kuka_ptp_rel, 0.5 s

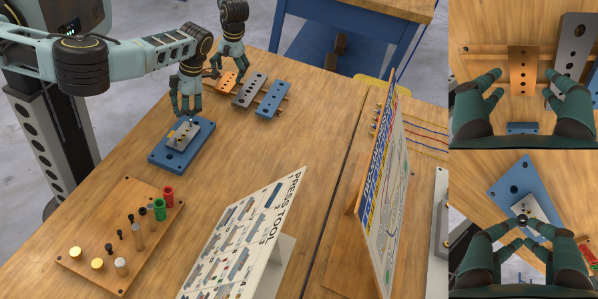R joints 96 5 -105 87 -79 84 -65, 405 29 106, -9 -13 -99, 82 -57 0, 14, tips 19 -16 131, 19 14 131, -19 8 128, -19 -8 128. L joints 99 71 -117 114 -95 72 43, 418 314 62, 0 0 -100, 100 0 0, 66, tips 19 41 131, 19 -41 132, -19 -41 131, -19 41 130. Torso joints 744. Camera 791 -629 803, -24 62 -74, 90 43 7

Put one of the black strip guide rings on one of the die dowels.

R: PTP_REL {A1 -0.20, A2 -0.01, A3 -0.18, A4 0.07, A5 -0.19, A6 -0.23, A7 0.10}
R: GRIP(0.0)
L: GRIP(66.9)
